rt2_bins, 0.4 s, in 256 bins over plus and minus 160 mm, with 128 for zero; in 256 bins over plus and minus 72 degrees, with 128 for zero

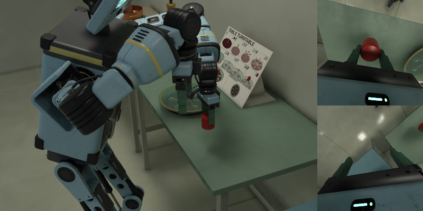R 397 -318 463, 0 0 -100, 0 100 0, 110. L 428 89 144, 1 -1 -100, -47 88 -2, 51. Base. Camera 525 -1223 976, -19 84 -50, 98 18 -7

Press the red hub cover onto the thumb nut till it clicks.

0 128 128 128 128 128 128 0 103 200 128 128 128 128 158 128 128 128
